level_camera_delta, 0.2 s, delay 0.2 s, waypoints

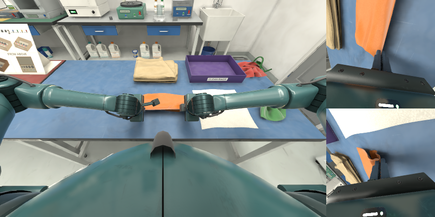R 111 433 338, -6 83 56, 1 56 -83, 4. L -102 433 336, 5 83 56, 0 56 -83, 3. Base. Head 0 52. Camera 467, 0 78 62, 100 0 0

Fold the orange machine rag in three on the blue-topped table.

R500507481500500500502 L500507482501500500502 B500500500 E499500
